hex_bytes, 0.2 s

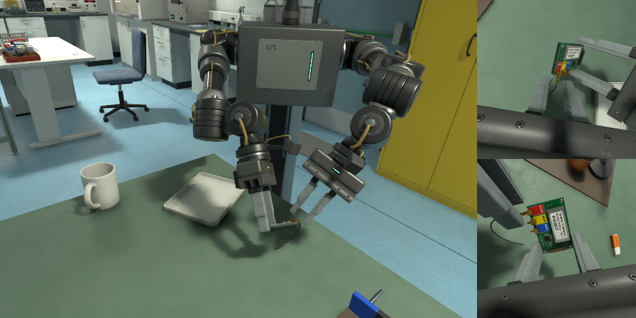R 68 399 483, 21 79 -58, -34 -50 -80, 44. L 139 388 504, -58 78 -25, -74 -37 55, 22. Camera 496, 2 47 88, 100 -3 0

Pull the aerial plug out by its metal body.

801800800800800800B0A804803850800800800CCE
